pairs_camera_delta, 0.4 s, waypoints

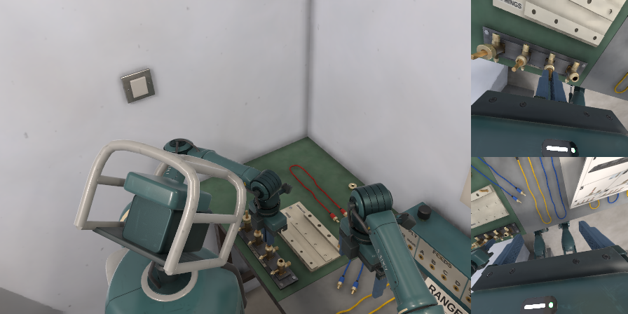R 267 242 975, 8 76 64, 39 56 -73, 110. L 93 230 1279, 8 77 64, 57 49 -66, 6. Base. Camera 1096, -8 -77 -64

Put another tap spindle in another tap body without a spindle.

R: position x=+0 y=+0 z=+0 | L: position x=+0 y=+0 z=+0 rotation rx=+0.2 ry=-0.1 rz=-0.8 grip=+15 | base forward=+0 left=+0 turn_left=+0.0
